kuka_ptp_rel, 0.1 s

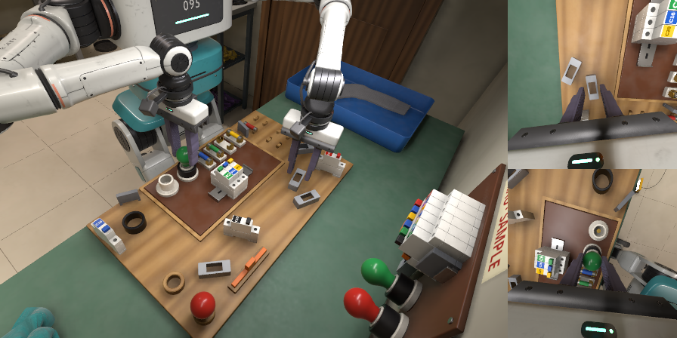R joints 90 51 -89 135 -89 91 162, 314 -172 96, 0 0 -100, -98 -21 0, 43. L joints 104 7 -118 71 -68 70 -16, 526 36 59, 0 0 -100, -95 -30 0, 38. Torso joints 325. Base. Camera 765 -440 613, -43 52 -74, 71 70 8

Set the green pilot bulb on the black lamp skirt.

R: PTP_REL {A1 -0.02, A2 0.00, A3 0.00, A4 -0.01, A5 -0.01, A6 0.00, A7 -0.17}
R: GRIP(38.2)
